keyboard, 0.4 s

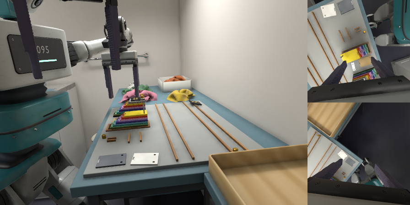R -136 17 351, 0 100 0, -82 0 -57, 128. L -129 154 732, 0 100 0, -99 0 13, 96. Base. Camera 294, -2 26 97, 100 7 0

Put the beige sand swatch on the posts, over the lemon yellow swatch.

B 0 0 9.0
